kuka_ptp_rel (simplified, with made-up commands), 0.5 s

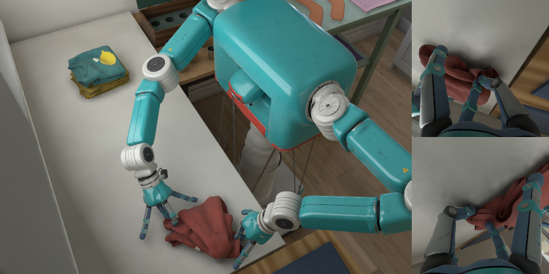R joints 84 -2 -69 38 105 -57 -53, 501 193 803, -9 62 -78, -11 77 62, 30, tips 0 -21 123, 92 0 112, 0 22 123, -92 0 112. L joints 64 103 -83 136 -101 37 -171, 364 345 824, 33 -29 -90, -66 61 -44, 0, tips 0 2 123, 75 0 122, 0 -5 127, -83 0 119. Torso joints 352. Base. Camera 662 646 1799, -32 -52 -79, -86 51 1

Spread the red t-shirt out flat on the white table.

R: PTP_REL {A1 -0.08, A2 -1.41, A3 0.24, A4 -2.22, A5 0.07, A6 0.06, A7 -1.17}
R: GRIP(13.3)
R: SET_thumb({thumb_x 0.0, thumb_y 7.9, thumb_z -0.1})
R: SET_middle({middle_x 0.0, middle_y -6.9, middle_z 0.2})
